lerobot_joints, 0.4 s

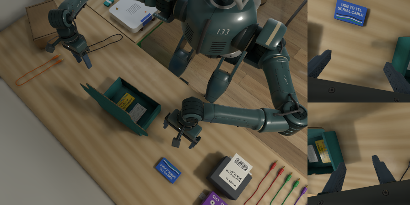R joints 100 71 -81 94 -77 96 -151, 460 -374 943, 13 21 -97, -4 -98 -22, 55. L joints 102 33 -89 95 -87 91 -123, 502 118 915, 17 -2 -98, -11 -99 0, 110. Torso joints 250. Base. Camera 701 158 1725, -30 -22 -93, -55 83 -2
{"right_j1.pos": 99.9, "right_j2.pos": 71.2, "right_j3.pos": -81.0, "right_j4.pos": 94.2, "right_j5.pos": -77.0, "right_j6.pos": 96.4, "right_j7.pos": -151.1, "right_grip.pos": 50, "left_j1.pos": 102.4, "left_j2.pos": 32.6, "left_j3.pos": -89.4, "left_j4.pos": 95.4, "left_j5.pos": -87.3, "left_j6.pos": 90.7, "left_j7.pos": -123.5, "left_grip.pos": 100, "t1.pos": 250.4, "forward.pos": 0.0, "left.pos": 0.0, "turn_left.pos": 0.0}

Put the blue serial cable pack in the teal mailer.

{"right_j1.pos": 100.0, "right_j2.pos": 71.2, "right_j3.pos": -81.0, "right_j4.pos": 94.3, "right_j5.pos": -77.1, "right_j6.pos": 96.4, "right_j7.pos": -151.0, "right_grip.pos": 50, "left_j1.pos": 100.7, "left_j2.pos": 27.0, "left_j3.pos": -89.7, "left_j4.pos": 74.5, "left_j5.pos": -88.9, "left_j6.pos": 90.1, "left_j7.pos": -139.8, "left_grip.pos": 100, "t1.pos": 250.4, "forward.pos": 0.1, "left.pos": 0.1, "turn_left.pos": 0.0}
